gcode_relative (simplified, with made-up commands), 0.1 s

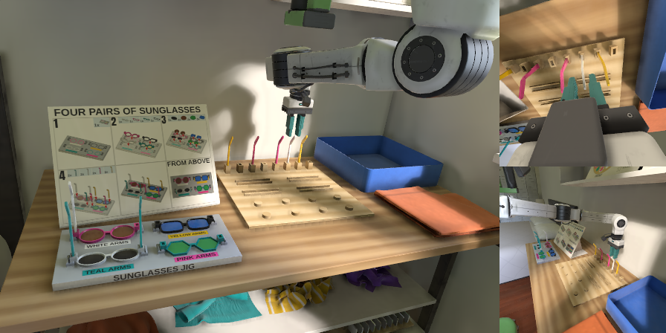R 981 -25 160, 3 0 -100, 12 -99 0, 25. Base. Camera -172 419 508, 90 -23 -37, -21 -97 9

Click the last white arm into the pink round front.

G91 G1 X0.1 Y0.1 Z-14.6
